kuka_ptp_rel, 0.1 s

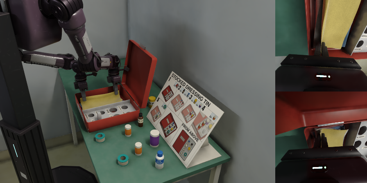R joints 18 -1 -22 54 -1 -78 56, 478 -124 41, -9 -13 -99, -55 -82 15, 3. L joints -1 5 -35 78 -38 -70 38, 311 -7 43, -9 -13 -99, -56 -82 15, 3. Torso joints 944. Base. Camera -621 -988 868, 73 46 -51, 54 -84 0

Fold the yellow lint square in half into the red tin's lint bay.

R: PTP_REL {A1 0.25, A2 -0.15, A3 -0.07, A4 -0.54, A5 0.06, A6 0.26, A7 0.03}
R: GRIP(4.5)
L: PTP_REL {A1 0.12, A2 0.05, A3 -0.04, A4 -0.25, A5 0.10, A6 0.22, A7 -0.09}
L: GRIP(5.2)
